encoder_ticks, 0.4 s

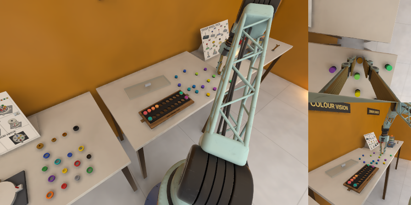R joints 60 66 59 0 55 -150, 535 -890 892, -1 0 -100, -100 0 1, 31. Torso joints 218. Camera 43 165 1645, 53 -38 -76, -58 -81 0
2734,2804,2718,2043,2671,339,31,218

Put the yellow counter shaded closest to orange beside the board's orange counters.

2734,2804,2717,2043,2671,339,0,218
